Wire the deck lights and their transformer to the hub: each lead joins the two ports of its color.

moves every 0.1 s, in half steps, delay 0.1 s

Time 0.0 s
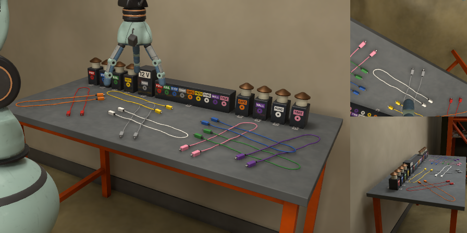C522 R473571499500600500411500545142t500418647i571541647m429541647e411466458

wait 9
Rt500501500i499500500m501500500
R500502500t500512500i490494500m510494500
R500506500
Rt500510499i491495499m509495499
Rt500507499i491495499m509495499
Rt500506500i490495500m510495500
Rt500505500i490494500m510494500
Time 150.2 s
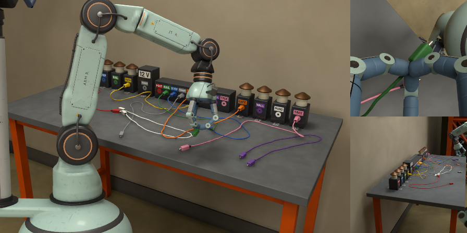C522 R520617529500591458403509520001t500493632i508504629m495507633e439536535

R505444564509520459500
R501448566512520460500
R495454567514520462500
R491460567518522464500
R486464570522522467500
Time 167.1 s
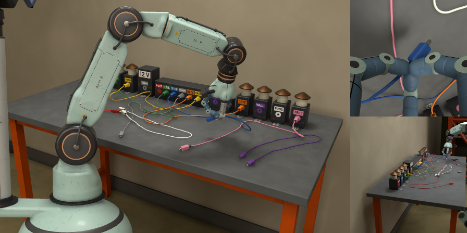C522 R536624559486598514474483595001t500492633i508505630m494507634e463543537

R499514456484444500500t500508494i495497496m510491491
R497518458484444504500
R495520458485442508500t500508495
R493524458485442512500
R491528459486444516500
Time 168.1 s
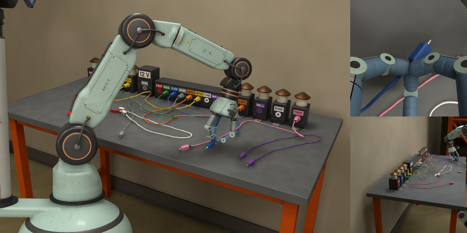C522 R533637534471591470407482533000t500493633i508504630m494507634e473549539

R493528475497496510500t500505497i499500500m507493495
R496522486t500504497i500501500m506493495
R498514498498500500500t500503497m505494495
Rt500499498i502502501m500497497
R500502500500500500500t500493499i505503502m494500498
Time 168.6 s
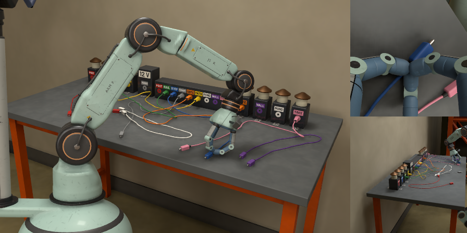C522 R532643530467588467408477530001t500493633i508504630m494506634e476551539

Rt500491500i506504503m492502499
Ri506504503m492503501
Ri505503502
Rm498501500
Ri501501501
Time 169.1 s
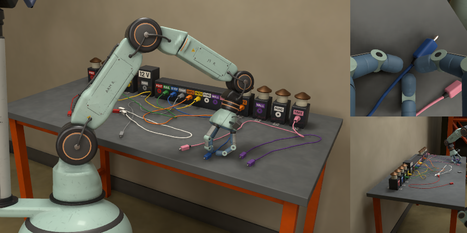C522 R532643530467588467408476530017t500484633i515509633m486508633e476551539

Ri499499500
hold
hold
R503482506502498496500
R503460512503498490500
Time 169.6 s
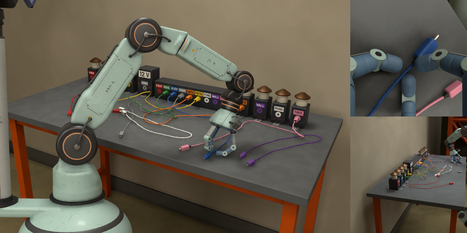C522 R532642530468589467407477529017t500483633i515508633m486508633e475550539

R494446519503504488500
R483442524503510488500
R463450530503516494500
R444464537502520500500
R438484537501518506500
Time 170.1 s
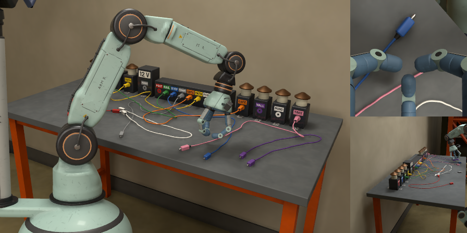C522 R525629537472592472409484539017t500483633i514508633m486508633e463544539

R445504530499512512500
R462520520498508514500
R477528513497504512500
R491520505499502508500
hold
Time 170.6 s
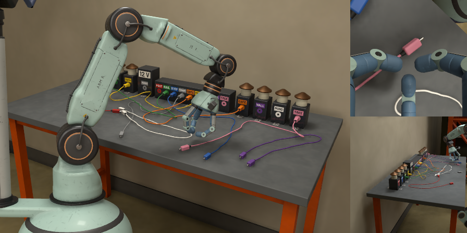C522 R515633542462588473414476545017t500483633i514508633m486508633e462544541

hold
hold
R494514497500502498500
R487528491
R485532492500502500500
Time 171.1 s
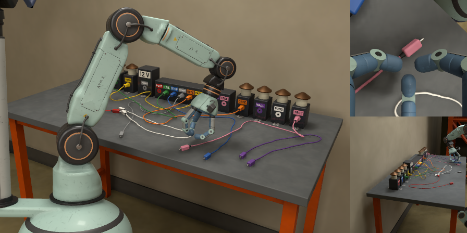C522 R514636541462588473414477546017t500483633i514508633m486508633e462544540

R489532495500502500500
R494532497
R496530496
R500524498
R500516500
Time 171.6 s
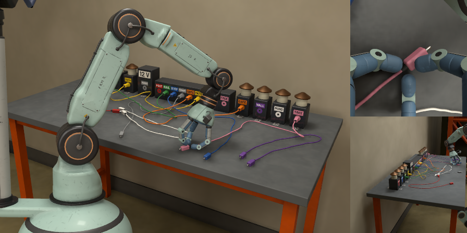C522 R512643540461588473415477547018t500483633i515509632m486508633e464545541

Rt500505500i496498501m504498500
Rt500505500i497498502
R500510500t500505500m504498500
Rt500505500m504497500
Rt500500499m504497500
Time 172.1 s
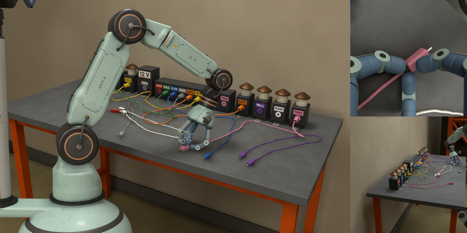C522 R512643540461588473415477547012t500488634i516509631m490506633e464545541

Rt500499499m500499500
Rt500503498i499499500m503498498
Rt500506497i495497498m506497495
Rt500508496i492496496m509495493
Ri491495496
R498506500i492495498m509493493
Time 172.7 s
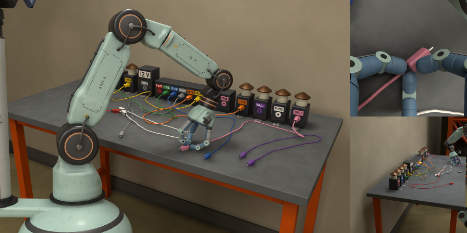C522 R512644540461588473415477547009t500489632i513508628m491507633e464545541

R498500500t500507496m509493493
R498492498
R498484498
R500478500t500505498i501501502m505495496
R500474500m506495496
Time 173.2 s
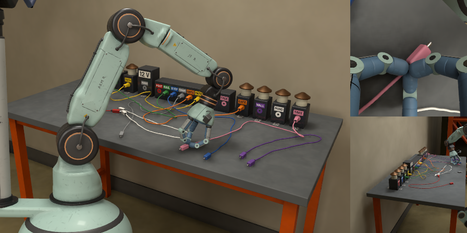C522 R512641540462588474415477547002t500491632i508505628m493506632e463544541

R500470500t500505497i500500501
R500468500t500505497m506494495
R500470500
R500480500
hold
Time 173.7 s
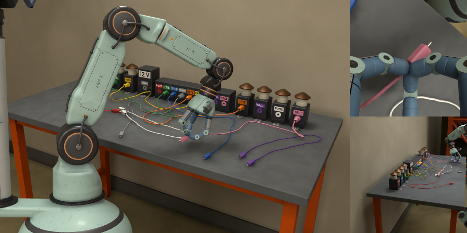C522 R512633540462588474415477547002t500492633i509505629m493507633e460543540

hold
hold
R499486506501506492500t500508494i496497497m510491491
R498470514502514482500t500512491i491495494m515489486
R498460522503522475500m515488486
R501458528505528473500
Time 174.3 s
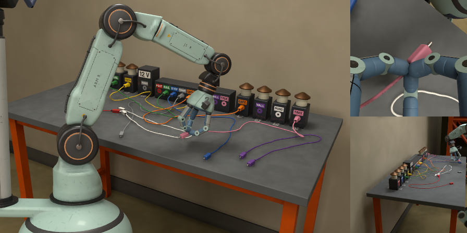C522 R512629542468592477416484552001t500493632i507504628m495508633e453540538

R506460534507534471500t500511492
R509464541509538469500i491496494m514487486
R513472545511542471500
R515478547513546476500
R517484544514548480500
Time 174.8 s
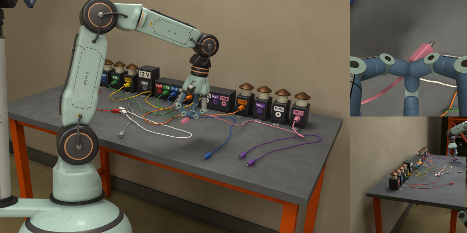C522 R515620553488599492437499578000t500493632i507504628m495508633e442537535

R519488544514548482500
R519492544515550486500
R519496542515550488500
R519498540517550492500
R519500540517550494500t500512492
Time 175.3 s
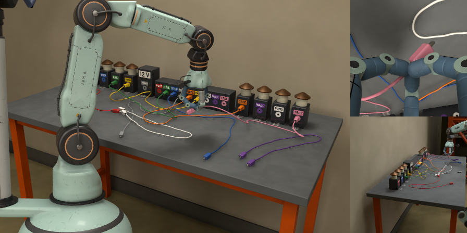C522 R520618566502600507479493597000t500493632i507504628m495508633e440536535

R519502540518552496500
R518504538518550498500t500513490i489494492m516486484
R518506538520550500500t500515488i487493489m518484481
R518508538520552502500t500514489i488493490m517485482
R518508536519550504500t500515488i487493489m518484480
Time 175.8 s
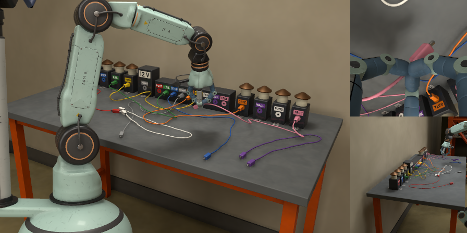C522 R525619577510597521525477594000t500494632i507504629m495508633e441537536

R520508538519550504500t500517486i485492487m520483478
R520510538521550506500
R518512538521550508500
R518514538521550510500
R518516538521548510500
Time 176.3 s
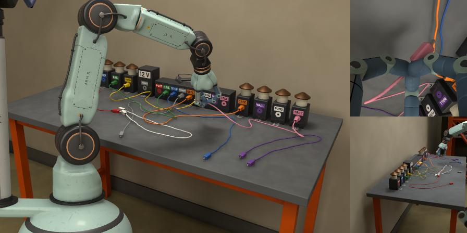C522 R531621588517593532567465566000t500494633i507503629m496508633e444538538

R520516538519548512500t500517486
R521518540519548512500
R521522542522548514500
R521522544522546514500
R523526546520546516500
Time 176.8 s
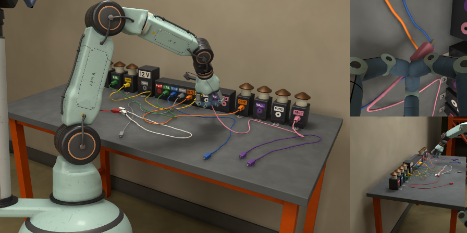C522 R536626599522589540592467523000t500494633i507504629m496508633e450541542

R525528547520544516500
R525530545520540514500
R525528543517532512500i484492486
R521522540511520507500
R518516534506510503500t500516488i486493489m519484480
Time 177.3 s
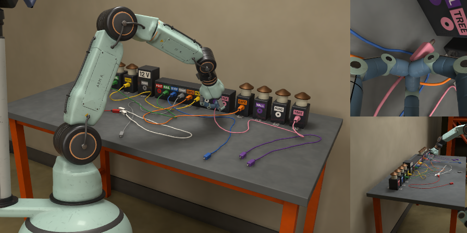C522 R543634611526585545597480484000t500494633i507504629m496508633e458546548

R510508519t500512491i490495493m515486485
R503502506502500500500t500513490i489495492
Ri489494492
hold
hold
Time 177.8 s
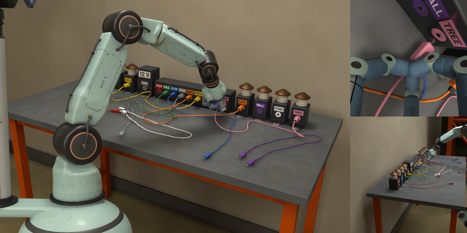C522 R545635615526585547596481481000t500494633i507504630m496508634e460547549

R502500504500502500500
R505500508500504500500
R505502508500504500500
R505500508
R505500509
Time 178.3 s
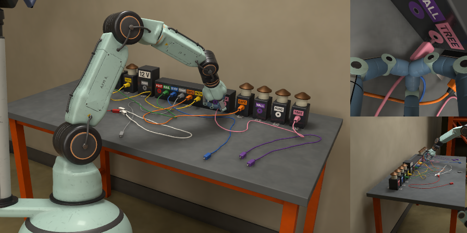C522 R546635617527585546596481479000t500494633i507504630m496508634e460548550

R505500511
R507500511
R507502511t500515488i487493489m517485481
R508500513t500516487i485492488m519484479
R508500515t500517485i484491485m521483476
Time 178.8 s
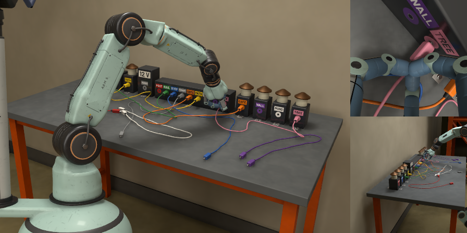C522 R547635619527585546596481479000t500494633i507504630m496508634e462549551

R510500515
R510500515m521483477
R510500517i484492486
R510500515
R507500509
R502500504
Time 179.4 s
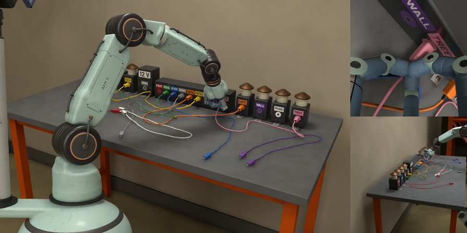C522 R547635619527585546596481479000t500494633i507503629m496507634e462549551

R500500500
R500500498
hold
Rt500515489i488494490m517485482
Rt500513490i489495492m516486484
hold
Rm516487484
Rt500508493i493497495m511490489
R500500500t500498497i501501500m500497495
Rt500490499i506505502m492501498
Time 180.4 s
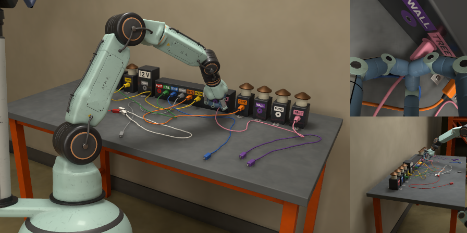C522 R547635619527584546596480479000t500493633i508503630m496507634e462549551

Rt500490500i506505503m490502499
Rt500492501i506505503m489502501
R500500500t500497500i505503503m495501501
R500498498
R494484487500500498500t500501500i504502502
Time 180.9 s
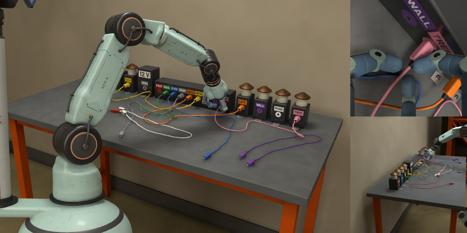C522 R547635618527584546596481479017t500483632i514508632m485509633e461548550

R489468471497496494500i503502502
R487464455491484489500i500501500
R488474447482470486500i499499499
R488482443476458483500i498499499
R487486441472452483500
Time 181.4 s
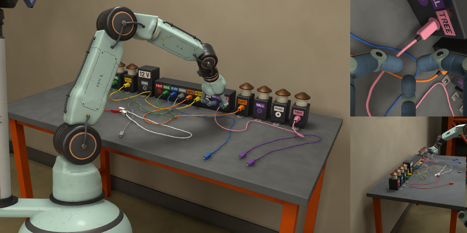C522 R544628607528586542595469501018t500484633i515509633m485509633e455543545

R489492441470448483500
R492494445472448483500
R492496449472446487500
R491496453471446489500
R493498455471446489500
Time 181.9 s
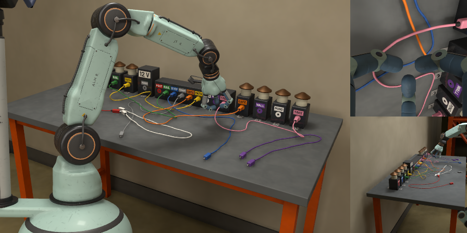C522 R541626592522592531575463554017t500484633i514509633m485509633e452541541

R493498455473444491500
R493500456473444493500
R493500456473444495500
R493500458475442497500
R493500458475442497500
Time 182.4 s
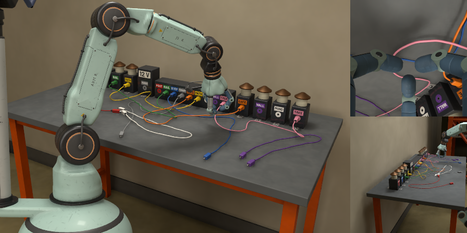C522 R539626579516597519533477592017t500484633i514509633m485509633e452540540

R493502458476444499500
R493500458476442503500
R493502458476442505500
R493502458476442505500
R493502458479442508500
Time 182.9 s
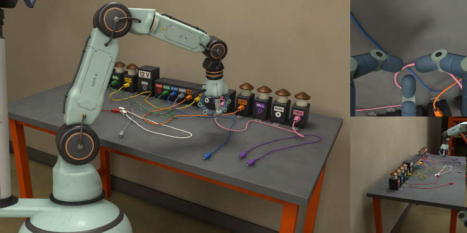C522 R537626568508600504480498598017t500484633i514509633m485509633e454541540

R493502456479442510500
R493502456479442512500
R493504456481442514500
R493504455482442518500
R493504453482444520500
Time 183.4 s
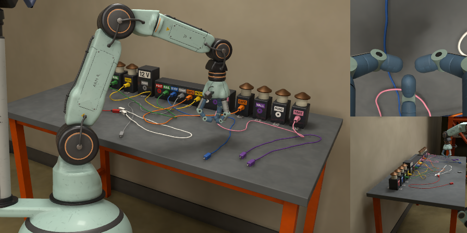C522 R535627555498599488431508572017t500484633i514509633m485509633e457542540

R492504451482446522500
R492506449485446526500
R492508445485448528500
R491510441487452530500
R492512443489460531500
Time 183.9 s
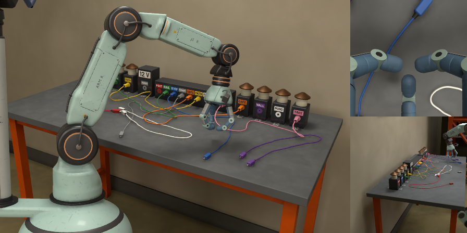C522 R533629540485594470405495531017t500484633i514509633m485509633e462544540

R492514445491466529500
R493518456495476525500
R494520468496486519500
R498514482497494510500
hold
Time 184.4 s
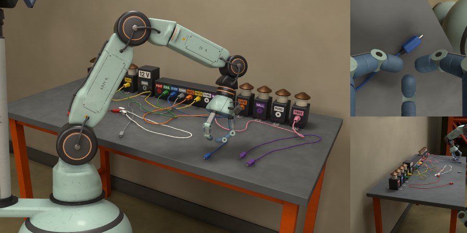C522 R531633529473588462404476512017t500484633i514509633m485509633e469547539

hold
hold
R497514494
R493528489498498500500
R493534489
R495532494
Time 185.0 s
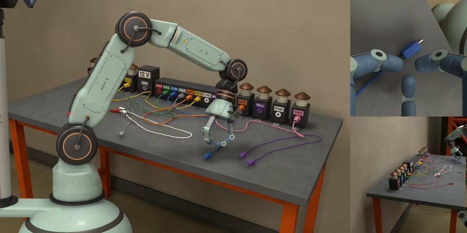C522 R530637528474588461404476512017t500484633i514509633m485509633e469547539

R496532496
R496530496
R500522498
R500514500
R500512500
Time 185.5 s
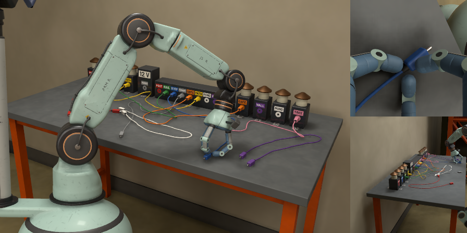C522 R529643527474588460404476512018t500484633i515509631m485509633e471548540

Rt500505500i497498502m504497500
Ri497498502
Rt500505500m504497500
Rt500502500m505498500
Rt500500499m505498500
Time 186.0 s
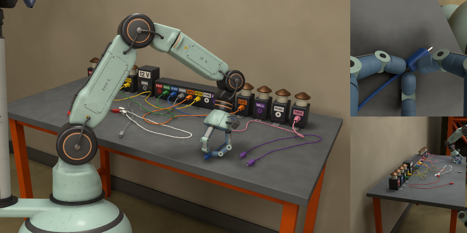C522 R529643527474588460404476512012t500488633i515510631m489506633e471548540

Ri501500501m505498500
Rt500503498i498499500m503498497
Rt500506497i494497498m506496495
Rt500508495i491495496m508495492
hold
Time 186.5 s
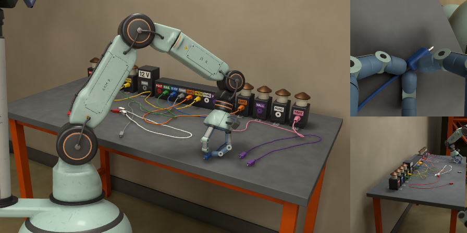C522 R529644527474588460404476512010t500489632i515509630m491506633e471548540

R500504498
R500496498t500507496
R498488498i496498500
R500480500t500505497i499499501m506494495
R500476500t500504498i501501502m505495496
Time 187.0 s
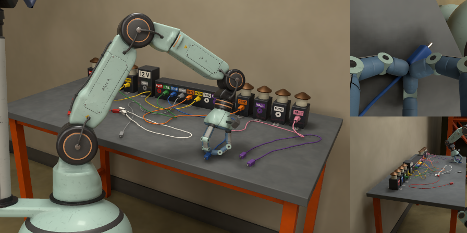C522 R529641527474588461404476512003t500491631i508505627m493507632e470548540

R500472500
R500468500i501500502m505494496
R500468500m506494496
R500476500
R500488500
